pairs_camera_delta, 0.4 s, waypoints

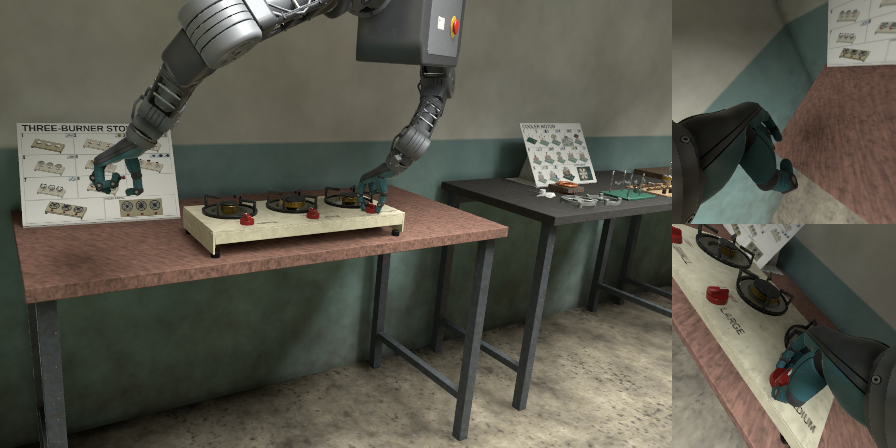R 100 -48 1654, -7 96 27, -81 -21 54, 27, tips 15 25 124, 24 66 125, 7 68 125, -10 42 56. L -472 -59 1250, -6 96 28, 100 7 -2, 18, tips 17 -24 106, 17 -71 107, 6 -43 74, -10 -40 66. Base. Camera 490, 6 -96 -27

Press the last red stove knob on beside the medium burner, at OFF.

R: position x=+2 y=-5 z=-2 rotation rx=+0.0 ry=+0.0 rz=-0.2 grip=-14 thumb thumb_x=-1 thumb_y=+0 thumb_z=+0 index index_x=+0 index_y=-1 index_z=+0 middle middle_x=+0 middle_y=-1 middle_z=+0 ring ring_x=+0 ring_y=+0 ring_z=+0 | L: position x=+1 y=+0 z=+0 grip=+1 thumb thumb_x=+0 thumb_y=+0 thumb_z=+0 index index_x=+0 index_y=+0 index_z=+0 middle middle_x=+0 middle_y=+0 middle_z=-1 ring ring_x=+0 ring_y=+0 ring_z=+0 | base forward=+0 left=+0 turn_left=+0.0
